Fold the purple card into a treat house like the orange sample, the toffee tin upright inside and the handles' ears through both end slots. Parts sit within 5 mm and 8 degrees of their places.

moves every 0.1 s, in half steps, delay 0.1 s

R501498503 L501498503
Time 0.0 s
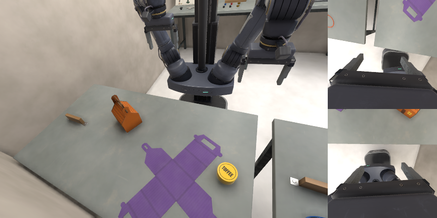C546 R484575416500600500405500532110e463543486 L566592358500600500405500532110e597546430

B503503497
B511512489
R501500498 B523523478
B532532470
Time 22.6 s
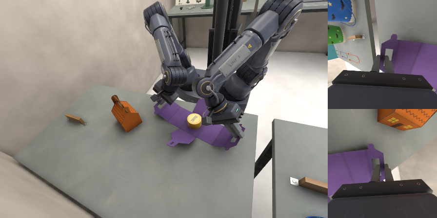C546 R470630387457584534434445552012e481548436 L547627327552575459441566546012e578547384

R513480492515500520500 L509520494519500525500
R513484492513500516500 L512526493524500533500
R507496497 L509526494524500533500
R497508505491500489500 L508526496525500531500
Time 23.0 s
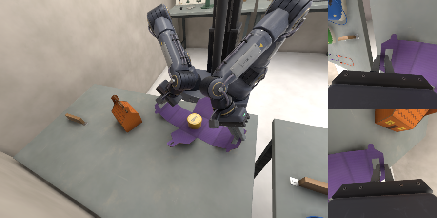C546 R472627385448575541441434547012e484550430 L549632325537588470431548554012e587547383

R492520509479500474500 L507524497523500530500
R491526510475500469500 L503514499514500519500
R491526510475500469500 L500504500
R492526509475500469500
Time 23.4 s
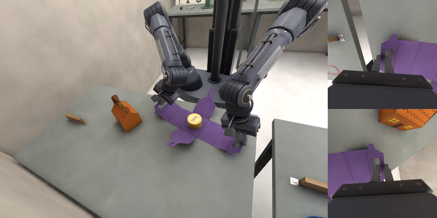C546 R470632387463588529431453555012e478547442 L550636324521596483425528559012e592548381

R493524507479500471512 L499498502500498500512
R497514505488500482500 L501498503
R501504503496500495500
hold
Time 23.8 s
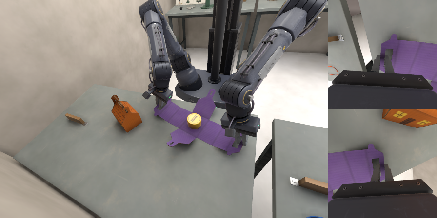C546 R468636388478596517424472559012e474546449 L550636324521596483424527559014e592548381

hold
hold
hold
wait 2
R503488499498500496522 L498488503502500504513
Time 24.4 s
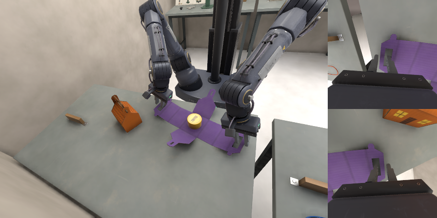C546 R468636388478596517424472559024e474546449 L550636324522596483424528559024e591548381

R507476497494500491540 L495478504506500509526
R508468498483500479540 L496474502515500520500
R509468501474500468540 L497476498526500532538
R509472504468502459540 L498476496533500544500
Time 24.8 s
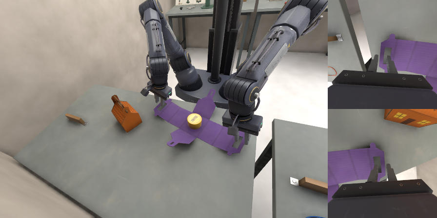C546 R470632388486598511422482561024e474545454 L550632324514598489422518560029e594547382

R509476504464500454540 L497480493535502548531
R507476504462500453540 L497482493537502549500
R507476504462500453540 L499482494538500547500
R507476504462500453532 L499482494538500547500
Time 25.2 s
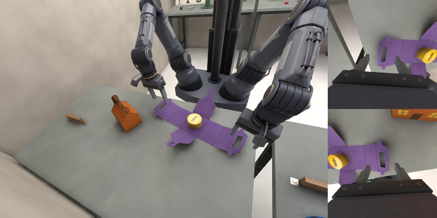C546 R471626388520597485424525560078e473544470 L549628323480597515424475560074e601550378

R506478506463500451500 L499486494537500549500
R504496505463500451500 L499504494537500549500
R501518506464500457500 L499522497533500544500
R498524503472500467500 L500530500528500533500
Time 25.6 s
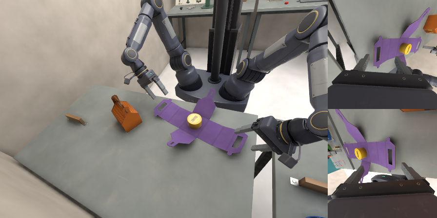C546 R472623389552576460441565547110e473545476 L549626321448575540441434547074e605558368

R496520502480500477500 L501524503519500522500
R499512502489500488500 L501512503508500513500
hold
hold
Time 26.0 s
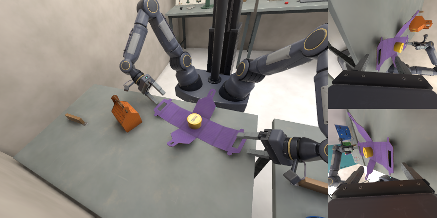C546 R472628389564557449455582536110e468546471 L549631321435557550455418536074e607565360

hold
hold
hold
R521498490 L483500515501500498500
R543498476 L463500530501502498500
